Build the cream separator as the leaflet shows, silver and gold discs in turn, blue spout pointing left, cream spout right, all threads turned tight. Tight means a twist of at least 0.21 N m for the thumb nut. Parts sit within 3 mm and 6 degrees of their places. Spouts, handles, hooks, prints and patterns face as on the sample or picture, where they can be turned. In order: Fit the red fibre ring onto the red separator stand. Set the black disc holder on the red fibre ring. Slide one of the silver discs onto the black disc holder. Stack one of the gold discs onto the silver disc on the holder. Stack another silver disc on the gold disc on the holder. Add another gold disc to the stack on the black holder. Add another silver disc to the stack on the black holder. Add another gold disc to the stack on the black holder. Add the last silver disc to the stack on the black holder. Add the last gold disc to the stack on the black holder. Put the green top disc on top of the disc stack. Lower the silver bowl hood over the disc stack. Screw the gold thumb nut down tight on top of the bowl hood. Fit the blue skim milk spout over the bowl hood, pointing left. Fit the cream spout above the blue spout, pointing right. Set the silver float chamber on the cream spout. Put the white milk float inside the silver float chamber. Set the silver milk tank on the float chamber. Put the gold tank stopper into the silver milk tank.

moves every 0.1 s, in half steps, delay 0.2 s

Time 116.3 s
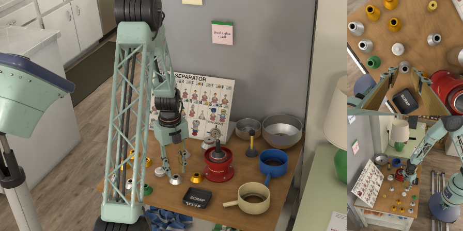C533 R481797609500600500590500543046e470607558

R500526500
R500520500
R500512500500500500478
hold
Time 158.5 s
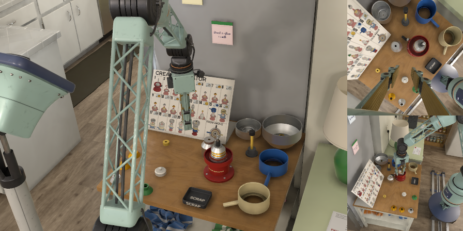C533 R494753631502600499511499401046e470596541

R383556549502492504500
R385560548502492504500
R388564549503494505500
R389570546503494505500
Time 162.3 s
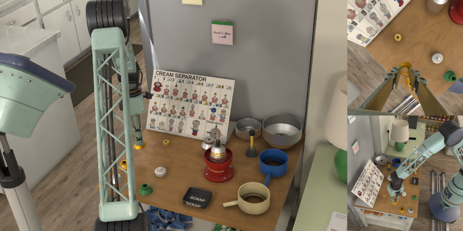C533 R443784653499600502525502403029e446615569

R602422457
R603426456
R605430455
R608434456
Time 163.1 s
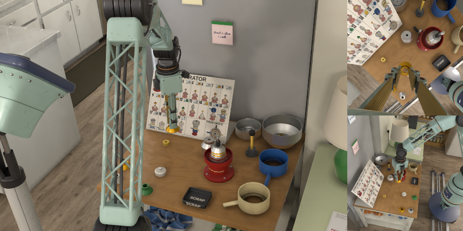C533 R484753635498600501525502403029e467596543

R618458450
R619472452
R614490455
R589518463
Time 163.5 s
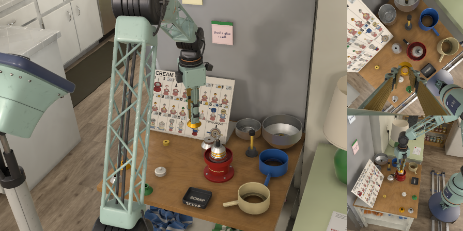C533 R507743625498600501525502403029e476592532

R561540474
R530548488
R512540496
R502524499
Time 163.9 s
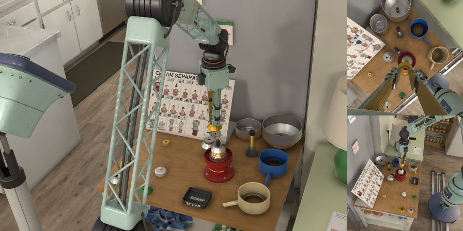C533 R526745617498600501525501403029e484592530

R500512500
hold
hold
R500504500
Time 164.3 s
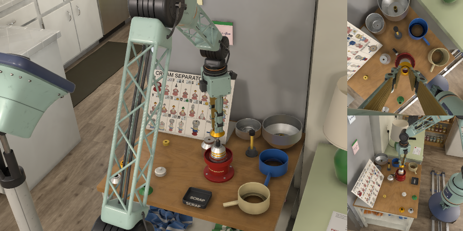C533 R527750617500600500525500403029e486594533

R500510500
R503522501
R503534501
R503550501
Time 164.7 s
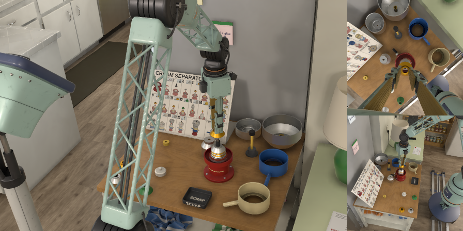C533 R527752617500600500525500403029e486594533

R500558500
R499558498
R499550498
R500534500
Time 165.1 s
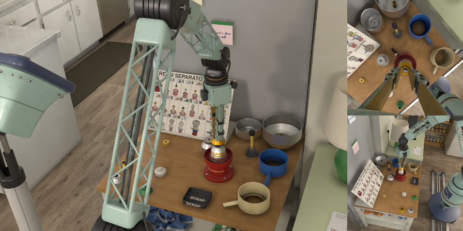C533 R527762617499600499525500403029e488598538

R500524500
R500514500
R500508500
hold
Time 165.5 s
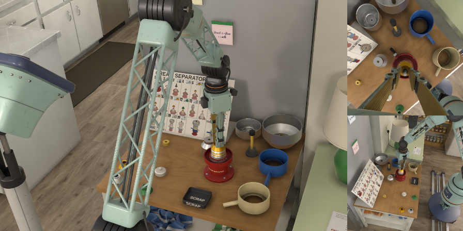C533 R527769617500600500525500403029e490601542

hold
R500500500
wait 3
R500500500500500500513
hold
hold
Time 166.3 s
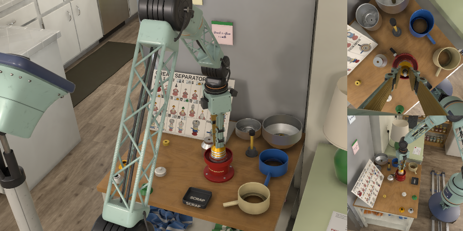C533 R527769617500600500525500403029e491601543

hold
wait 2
R500498500
R500490500
R500468500500500500504
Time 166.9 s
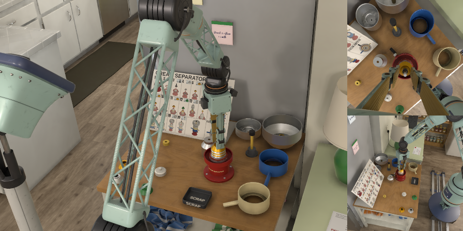C533 R527769617500600500525500403042e491601543

R500434500
R491406500
R470396500
R441408500
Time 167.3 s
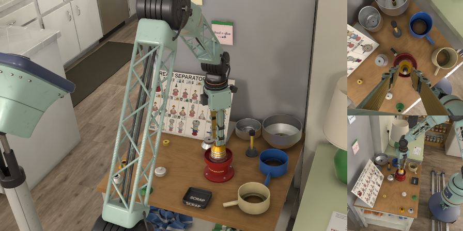C533 R527763617500600500525500403046e489598539

R407436500
R380468501
R366498500
R363518499
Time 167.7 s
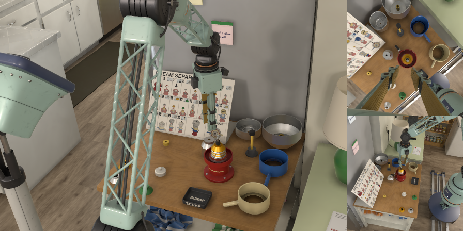C533 R517744617500600501524501403046e479590528

R366534500
R368542499
R368550500
R370554499
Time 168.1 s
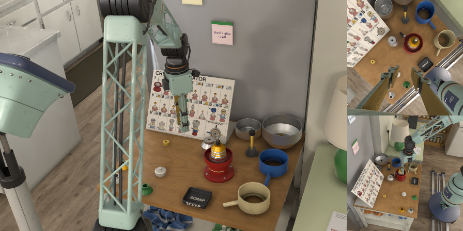C533 R490746617502600500524500403046e466588527

R373560500
R376564498
R378568497
R379572499
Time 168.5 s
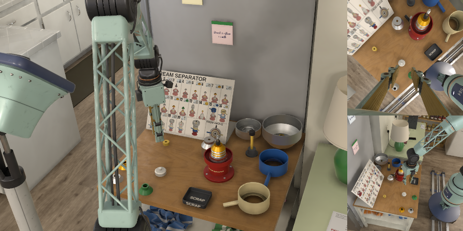C533 R464757617502600500524499403046e455590533

R381576498
R385582498
R390586498
R400588499
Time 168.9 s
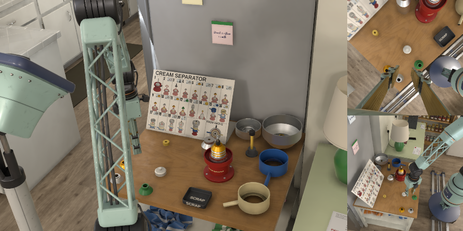C533 R440771617502600500524499403046e443595542

R420586500
R444574498
R471558497
R487538498
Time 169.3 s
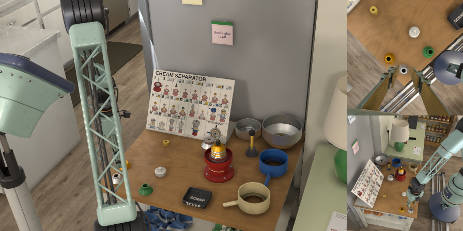C533 R419790616502600499525499403046e429606557

R497522499
hold
R500504500
hold
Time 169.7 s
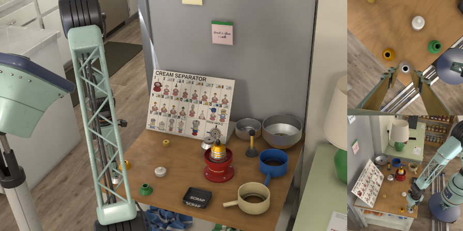C533 R416797616500600500524500403046e428609560

hold
hold
R500508500
R500516500
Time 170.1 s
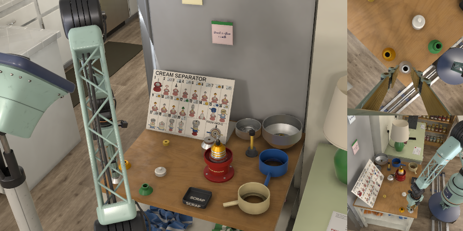C533 R416797616500600500525500403046e428609561

R500524500
R500526500
R500520500
R500512500500500500478
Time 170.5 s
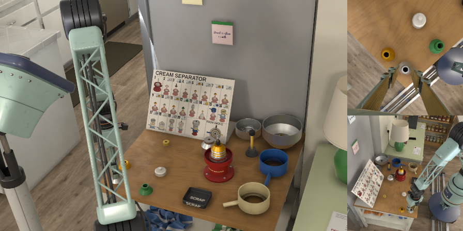C533 R416800616500600500525500403046e428611563

hold
hold
hold
R500500500
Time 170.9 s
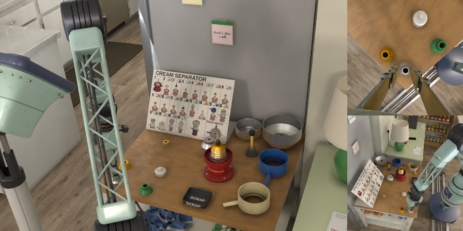C533 R416803616500600500525500403038e427613565

hold
R500498500
R500490500500500500494
R504478500
R522450499
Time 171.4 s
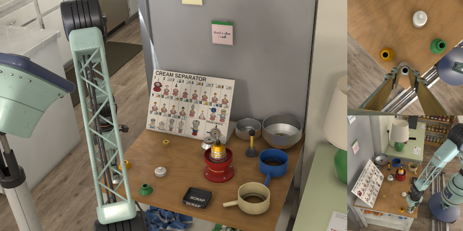C533 R416802616500600500525500403029e427612565

R546424500
R572406500
R592408503
R607412501
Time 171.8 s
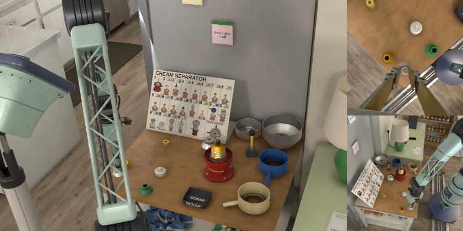C533 R422791616499600501525501403029e431606558

R612416501
R614422500
R616426501
R621430501
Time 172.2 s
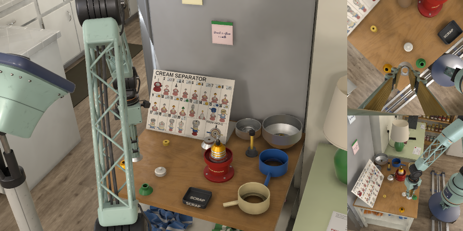C533 R443773616498600501525501403029e446596545

R621432501
R623436500
R625438501
R628442502
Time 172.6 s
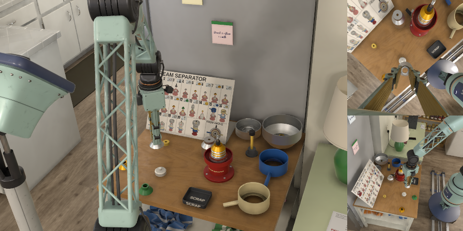C533 R467758616498600500525501403029e458590534

R628446502
R631452502
R632458501
R635472502
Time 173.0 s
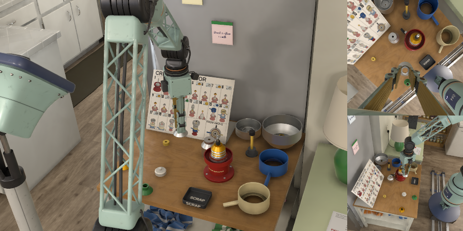C533 R493746617498600500525501403029e468588528

R630488501
R607516501
R578540501
R541548501
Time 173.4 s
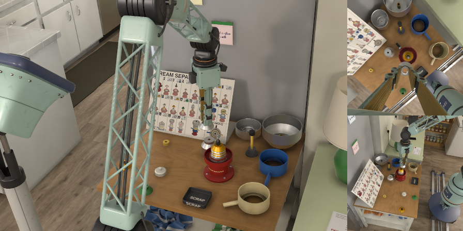C533 R519741617497600500525501403029e479590527

R516540500
R503524501
R500514500
hold
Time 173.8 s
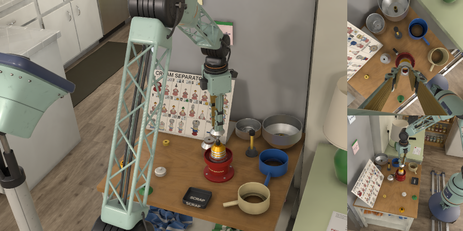C533 R527749617499600500524500403029e486594532

hold
hold
R500504500
R500510500
R501522502
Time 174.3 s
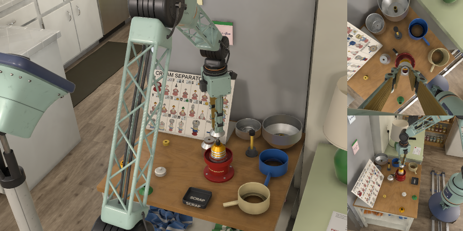C533 R527750617500600500525500403029e486594533

R501532502
R500546500
R500554500
R500552500
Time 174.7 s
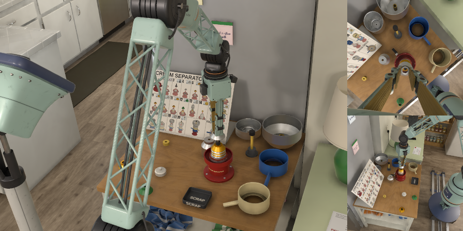C533 R527755617500600499525500403029e487595535

R500546500
R499532498
R500522500
R499512498
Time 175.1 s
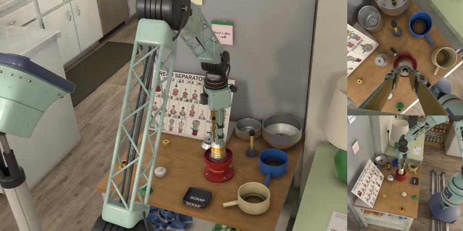C533 R527765617500600500525500403029e489599540

R500506500
hold
hold
R500500500500498500513
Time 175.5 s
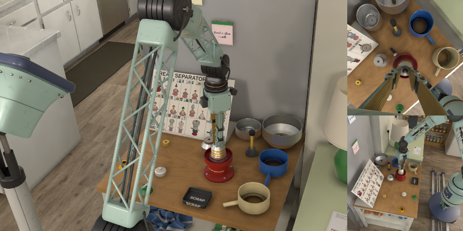C533 R527768617500600500525500403029e490600542

hold
R500500500500500500500
hold
hold
hold
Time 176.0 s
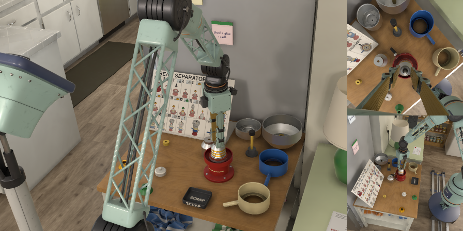C533 R527768617500600500525500403042e490600542

R500496500
R500488500
R500466500500500500504
R498434501
R488410502
R470402507
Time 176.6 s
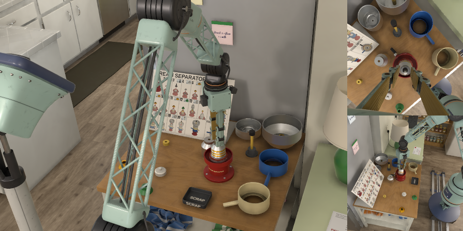C533 R527765617500600500525500403042e489599540

R439422513
R408450520
R386484525
R376510526
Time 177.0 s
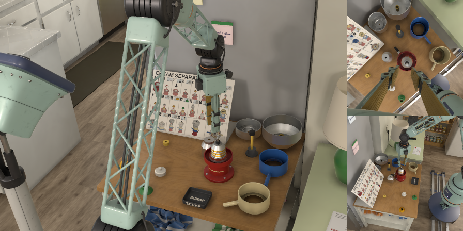C533 R519746619500600500525500403046e479591530

R373528525
R375540524
R377550525
R380556526
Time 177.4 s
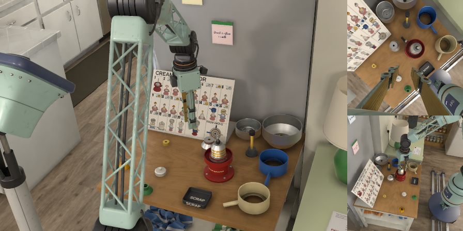C533 R497747623501600500525499403046e470591533

R382560525
R385562523
R387566522
R387570522
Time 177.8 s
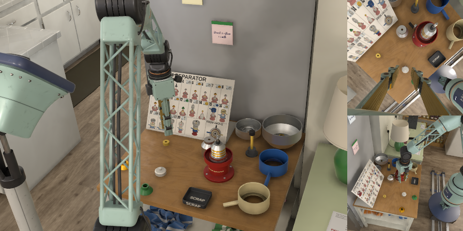C533 R473757628502600499525499403046e460594541

R389572521
R390574523
R393578521
R395582520
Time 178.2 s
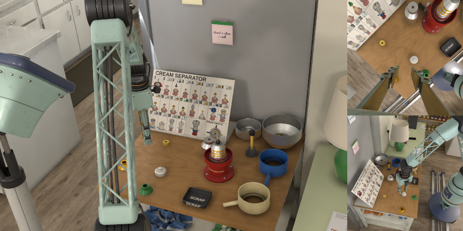C533 R450771633502600499525499403046e449601552

R406580519
R424572516
R449560511
R475546504
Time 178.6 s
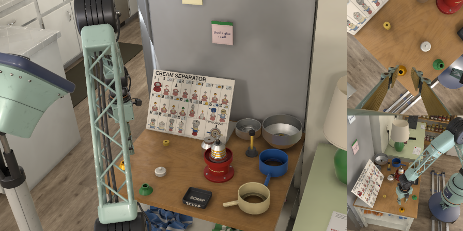C533 R429787637501600499525498403046e437610564

R491530500
R499516498
hold
hold
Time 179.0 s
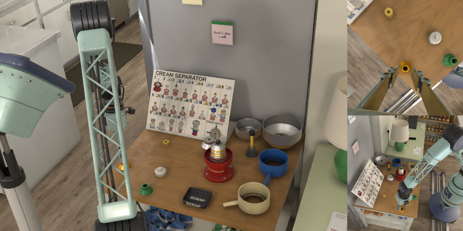C533 R423796638501600499525499403046e433616570

hold
R498508501
R498516501
R497526499
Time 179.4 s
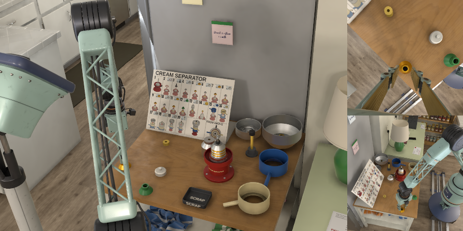C533 R423797638500600500525500403046e433616570

R499528498
R500522500
R500510500500500500478
hold
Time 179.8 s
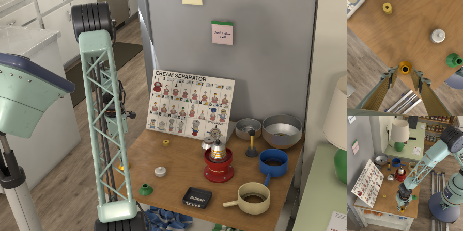C533 R422801638500600500525500403046e433619573

R500500500
hold
hold
hold
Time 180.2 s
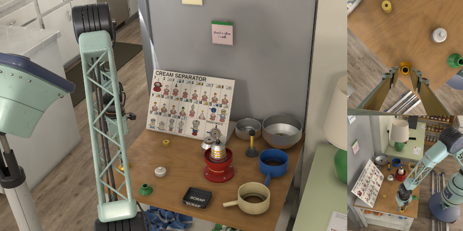C533 R422803638500600500525500403033e432620574

R500498500
R500492500502500499494
R503478501
R519450497500500500500
R541424492
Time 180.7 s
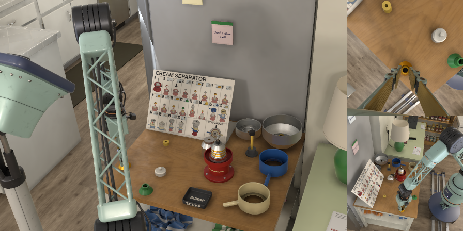C533 R422802638500600500525500403029e432619573

R568408486
R588408482
R601414480
R606416477
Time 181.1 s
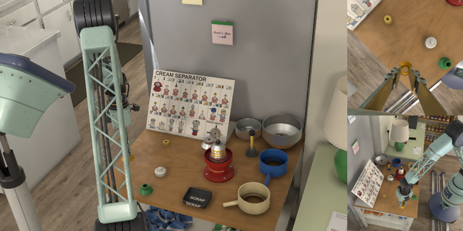C533 R430788637500600501525501403029e438610564

R609422478
R610424477
R613428478
R615430477
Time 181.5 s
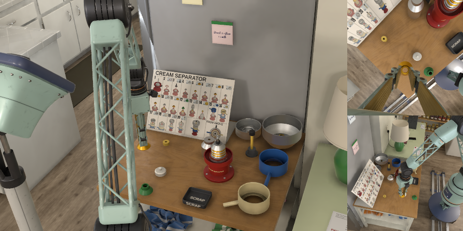C533 R451771632498600501525501403029e451600551

R617434476
R618438475
R621442476
R624444477
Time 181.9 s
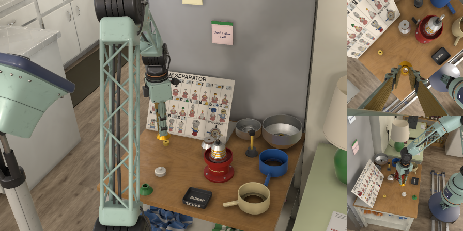C533 R474756628498600501525501403029e462594540

R625450476
R627458475
R629472474
R625490476
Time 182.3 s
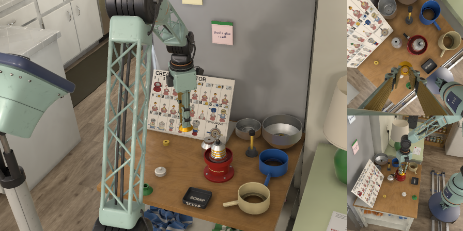C533 R498745623498600501525501403029e472590531

R601518480
R568542486
R536548494
R514540497
